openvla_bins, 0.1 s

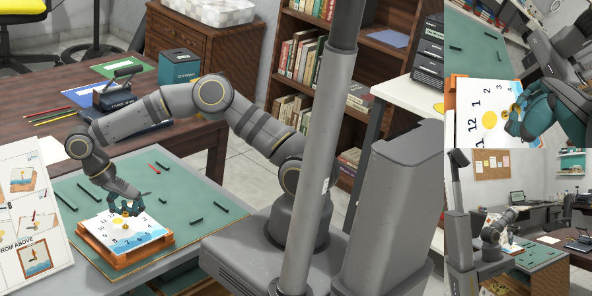R -227 162 1501, -11 86 49, 98 16 -7, 6, tips 15 25 90, 15 51 91, 5 37 55. Base. Camera 974, 10 -86 -49

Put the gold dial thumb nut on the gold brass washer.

128 128 128 128 128 128 0 128 128 128 128 128 128 128 128 128 128 128 128
